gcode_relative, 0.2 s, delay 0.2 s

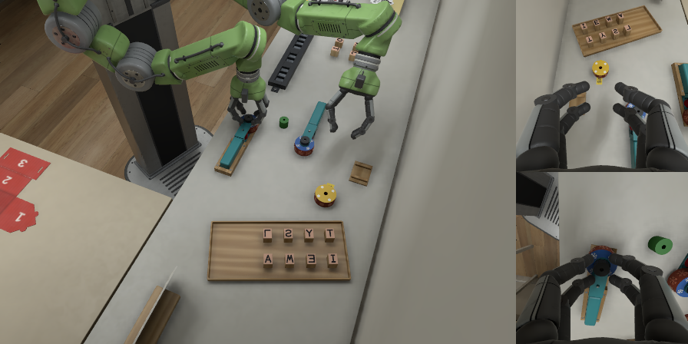R 389 64 51, 0 -1 -100, 80 59 0, 21, tips 18 -19 147, 18 18 147, -18 18 146, -18 -19 147. L 652 150 149, 26 -56 -78, -91 -42 0, 36, tips 18 26 147, 18 -26 146, -18 -26 147, -18 26 146. Base. Camera 961 -431 874, -41 38 -83, 68 73 0

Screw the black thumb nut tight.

T1 G91 G1 X-0.2 Y0.8 Z0.8 A0.0 B0.0 C23.7 S36.2
T2 G91 G1 X0.0 Y0.0 Z0.0 A0.0 B0.0 C0.0 S36.0
